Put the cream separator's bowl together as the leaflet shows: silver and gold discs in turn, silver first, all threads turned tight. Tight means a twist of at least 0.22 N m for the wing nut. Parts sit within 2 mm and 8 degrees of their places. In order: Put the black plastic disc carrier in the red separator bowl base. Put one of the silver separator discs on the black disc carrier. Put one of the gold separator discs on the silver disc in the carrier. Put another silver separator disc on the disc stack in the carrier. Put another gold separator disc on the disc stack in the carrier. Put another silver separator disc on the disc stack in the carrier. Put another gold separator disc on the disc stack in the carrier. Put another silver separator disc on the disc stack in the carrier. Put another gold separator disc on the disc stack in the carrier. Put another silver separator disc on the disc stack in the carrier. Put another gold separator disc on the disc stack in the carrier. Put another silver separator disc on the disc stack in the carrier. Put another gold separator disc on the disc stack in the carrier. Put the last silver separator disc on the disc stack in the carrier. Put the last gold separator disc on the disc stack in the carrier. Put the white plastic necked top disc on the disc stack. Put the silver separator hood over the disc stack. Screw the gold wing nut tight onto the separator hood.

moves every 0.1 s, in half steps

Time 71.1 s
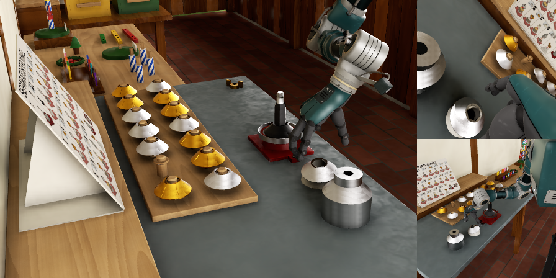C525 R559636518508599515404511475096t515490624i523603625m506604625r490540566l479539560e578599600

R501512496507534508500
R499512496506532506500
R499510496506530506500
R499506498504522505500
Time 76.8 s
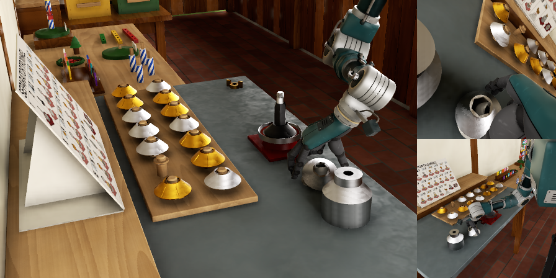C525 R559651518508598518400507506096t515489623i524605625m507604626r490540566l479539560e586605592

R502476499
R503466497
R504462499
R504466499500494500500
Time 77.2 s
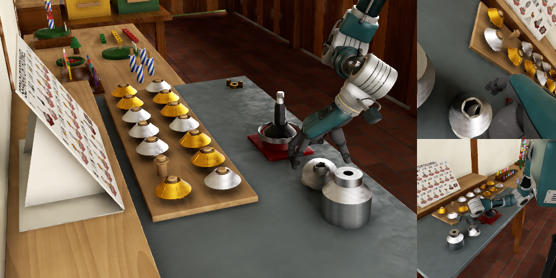C525 R559644518508598518400507505096t515489623i524605625m507604626r490540566l479539560e585605591

R502472499499488498500
R502482499499480496500
R501488498499472496500
R503492497497464497500e472480532
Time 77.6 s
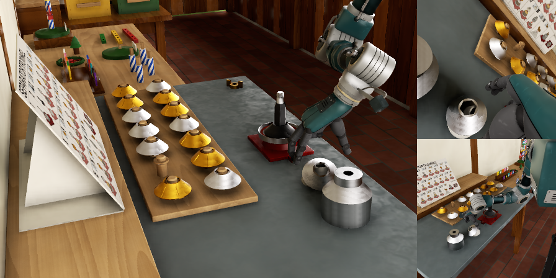C525 R559640518507598518401509488096t515489623i524605625m507604626r490540566l479539560e582603594

R504492499497462497500e469476537
R502492499496464495500
R502492499496464495500
R502492499496462495500
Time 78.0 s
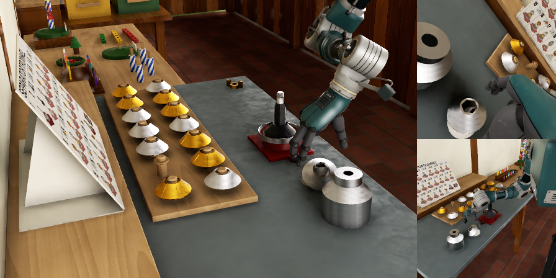C525 R559639517505598518409512460096t515489623i524605625m507604626r490540566l479539560e577598601

R504492499496462495500
R502492499496464495500
R501492498496464495500
R501492498496464495500
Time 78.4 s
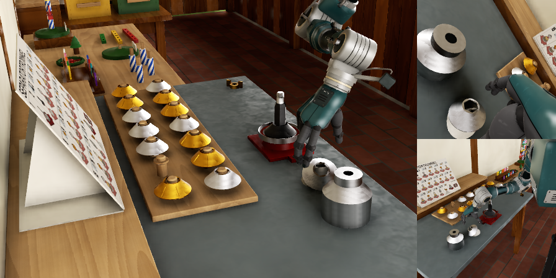C525 R559637517504599516424514436096t515489623i524605625m507604626r490540566l479539560e571592608

R501494498498464494500
R501498498498464494500
R501500496500464492500
R501500498501464491500
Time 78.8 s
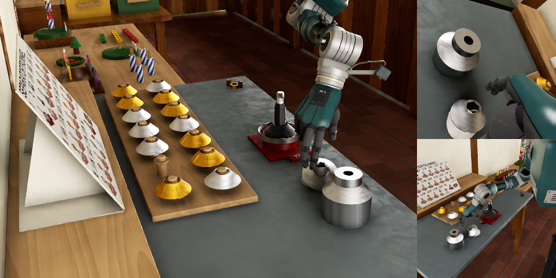C525 R559637516504598517445517418096t515489623i524605625m507604626r490540566l479539560e566586612

R501500498501464491500
R501500496501464491500
R501500496500464492500
R501500496500464492500
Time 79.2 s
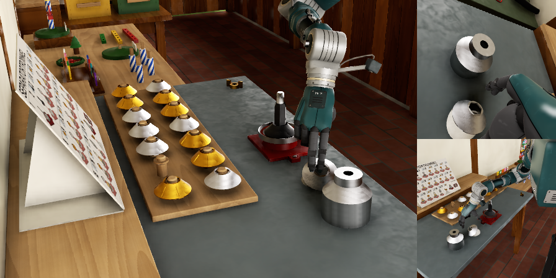C525 R559637516505598519471520406096t515489623i524605625m507604626r490540566l479539560e561580612

R501500498501464491500
R501500498501464491500
R503500495501464491500
R501500496501464491500
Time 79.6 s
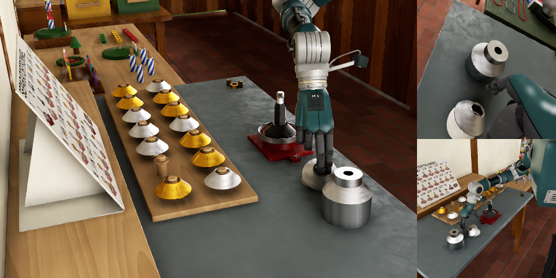C525 R559637515506597522499522402096t515489623i524605625m507604626r490540566l479539560e557577610

R501500496501464491500
R503500497501464491500
R503500495500462492500
R503500495501462489500
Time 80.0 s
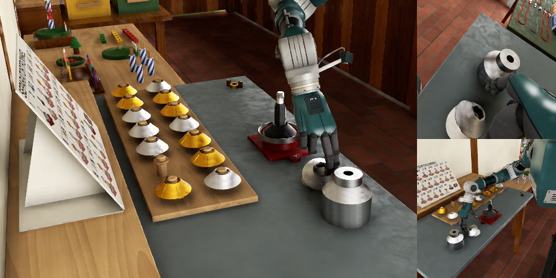C525 R559638514505597524528521406096t515489623i524605625m507604626r490540566l479539560e554576606

R501502496501464489500
R501502496501466489500
R501504498502466487500
R501504496504466484500
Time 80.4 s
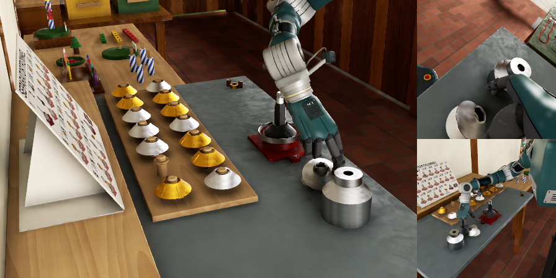C525 R559638513508596527553519417096t515489623i524605625m507604626r490540566l479539560e552577600

R501504496504466484500
R503504495502466485500
R503504495502466487500
R501502496502466487500
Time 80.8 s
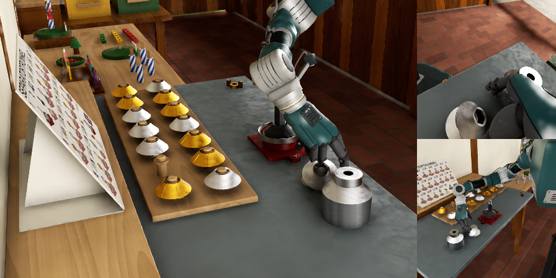C525 R559639512511595530572514432096t515489623i524605625m507604626r490540566l479539560e551579590

R501504496504466486500
R503504495504466484500
R503504495502466485500
R501504496502466487500
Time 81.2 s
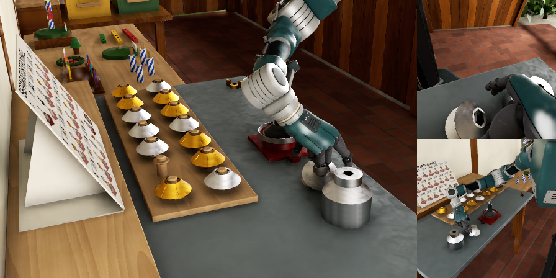C525 R558641511513593536590505456096t515489623i524605625m507604626r490540566l479539560e551580580

R501504496502466487500
R503502495502466487500
R503502495502468487500
R503502497503476491500
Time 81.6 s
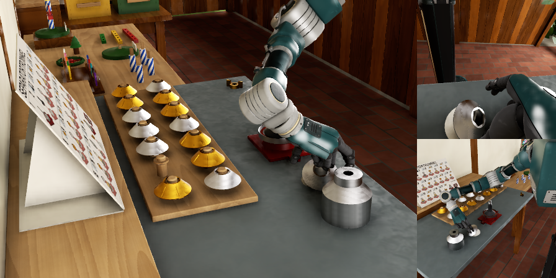C525 R558641511513591540597496477096t515489623i524605625m507604626r490540566l479539560e552580568

R502502499503486495500
R502500499501492498500
hold
hold
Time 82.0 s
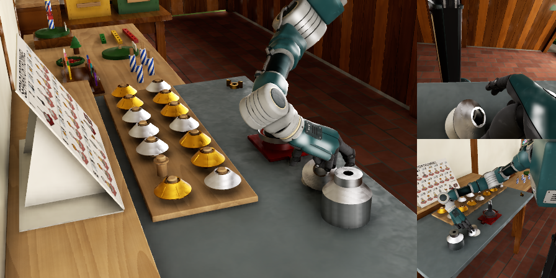C525 R558641510512590542599494484096t515489623i524605625m507604626r490540566l479539560e552580565

hold
R506506505499496502500t500505501i500494501m500496500
R507514508499492502500
R508522512499488502500m500496500
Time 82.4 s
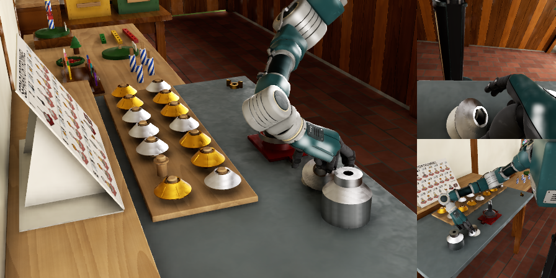C525 R558644511510590541599495488091t515494624i524599626m507601626r490540566l479539560e553581565

R509528514499486502500t500503501m499500500l500500499
R509530514499490502500t500503501i500499500m499500500r500500498l500500498
R507528515t500501500i499500500r500500501l500499500
R504524513t500502500i500499500m500499500r500500499l500500499
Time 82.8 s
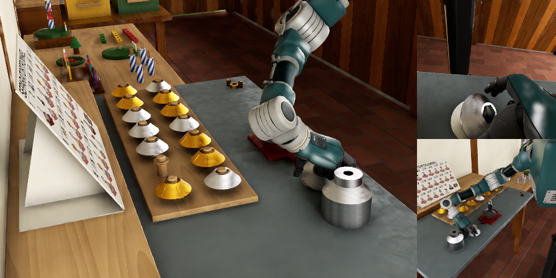C525 R559650514506591541600496494088t515496625i523598626m506601626r490540565l479539559e554582565

R504520511r500500499e501498502
R504512505r500501498l500501498
Rt500498500i500502500m500499500r500500501l500500501
Ri500502500
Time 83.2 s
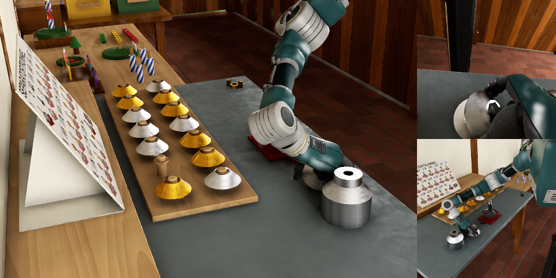C525 R560652515506591541600496494088t515496625i524599626m506600626r490540565l478539558e554582566

R502498501
hold
hold
Rt500503500i500495500m500495500
Rt500508500i500490500m500490500
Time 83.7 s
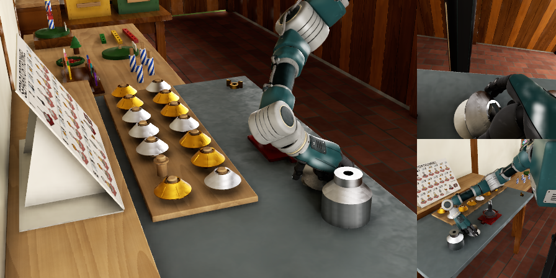C525 R559652516506591541600496494089t515495625i524599626m506599626r490540566l478539559e554582566

Rt499500500i500499500m500499500
Rt500500499i500501500m501500500r500500498l501500499
Rt500500499i500498500m500497500r500500501l501500500
Rt500505499i500497500m500496500r500500501
